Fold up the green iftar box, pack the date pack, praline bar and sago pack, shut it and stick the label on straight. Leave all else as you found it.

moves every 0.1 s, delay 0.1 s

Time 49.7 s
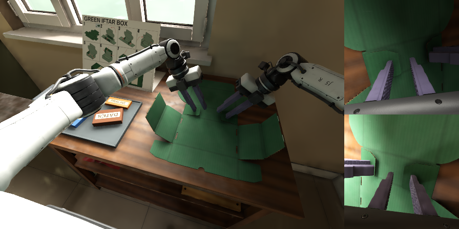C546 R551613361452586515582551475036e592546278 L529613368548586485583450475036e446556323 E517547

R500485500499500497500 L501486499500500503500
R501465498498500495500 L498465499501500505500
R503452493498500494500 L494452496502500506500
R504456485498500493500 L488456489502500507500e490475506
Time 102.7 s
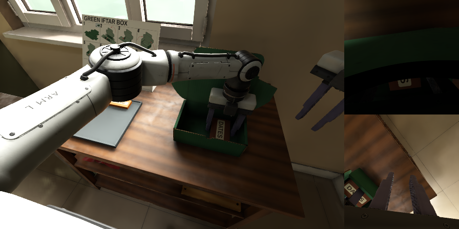C546 R592581321499600500544500410034e618520250 L544616341500600500596500470079e473538317 E517547

hold
L500487500e500489501
L500475500
L500469499
L500470499500500500483
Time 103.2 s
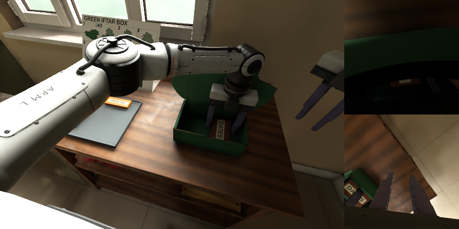C546 R592581321499600500544500410034e618520251 L544611341500600500596500470079e473535317 E517547

L497465501
L492462503
L478471506
L465483509499498500500e464486511
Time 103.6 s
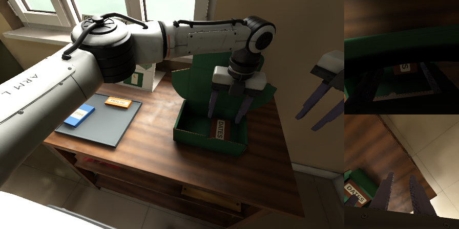C546 R592581321499600500544500410034e618520251 L542596341500600500596500470079e471527318 E517547

L457492510499491500500
L455496508499485500500
L455499505499482500500
L455500503500481501500
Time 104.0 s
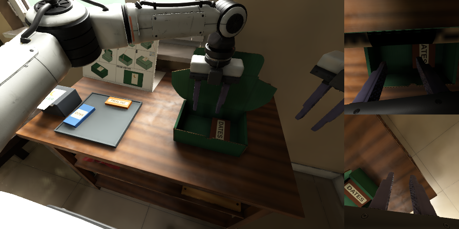C546 R592581321499600500544500410034e618520250 L525591345500600500598500482062e453523323 E517547

L455500502500481501500e457496501
L455500503499481500500e457494498
L455500504499481500500e459497496
L455500504499481501500
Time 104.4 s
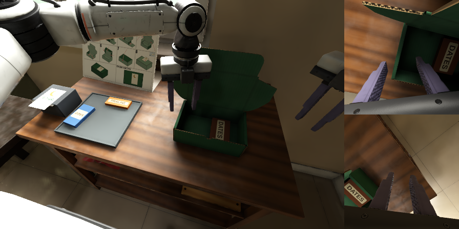C546 R592581321499600500544500410034e618520250 L506591347501600500599499511062e433522324 E517547

L455500506499481501500
L455500508500481501500
L456500510500481500500
L457500511500482500500
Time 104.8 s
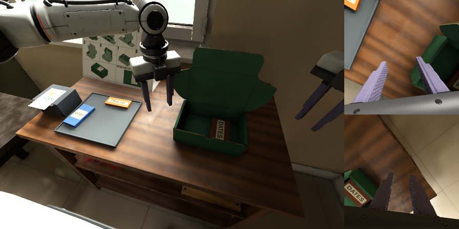C546 R592581321499600500544500410034e618520250 L486591350500600500592500539062e416522321 E517547

L458502515499482501500e474501489
L460503520499481501500e481500491
L463503525500481500500e486500493
L465504528500481500500e490503495
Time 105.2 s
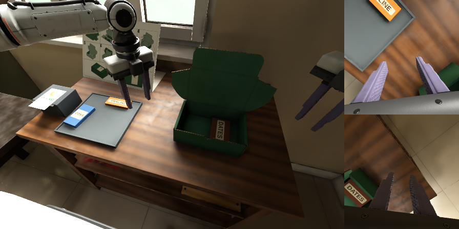C546 R592581321499600500544500410034e618520250 L468592357500600500577500563062e404524317 E517547

L466504530500481501500
L467504530500481501500
L466504529501481500500
L467506528501481500500
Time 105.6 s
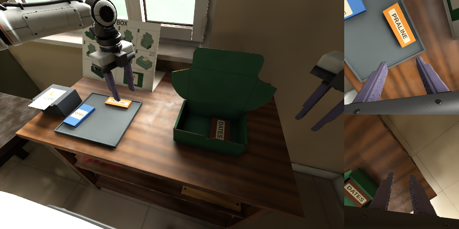C546 R592581321499600500544500410034e618520250 L453593370500600499556501583062e401525315 E517547

L472515524501481501500
L481523518500483501500
L490517510501490501500
L497506503501497500500
